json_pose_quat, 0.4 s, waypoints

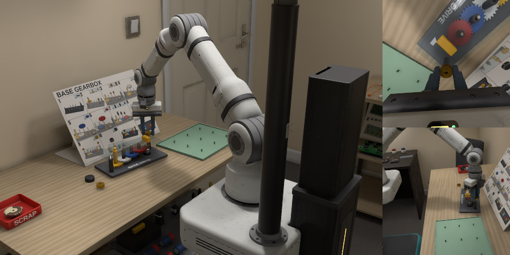R 652 -215 847, 0 0 -100, 76 65 -1, 25. Base. Camera -466 941 1511, 57 -73 -37, -79 -61 0
{"arm": {"position": [0.652, -0.215, 0.847], "rotation": [0.001, -0.417, -0.909, 0.003], "gripper": 0.025}, "base": [0.000, 0.000, 0.000]}

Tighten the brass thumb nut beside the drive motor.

{"arm": {"position": [0.652, -0.215, 0.848], "rotation": [0.002, -0.642, -0.767, 0.003], "gripper": 0.000}}
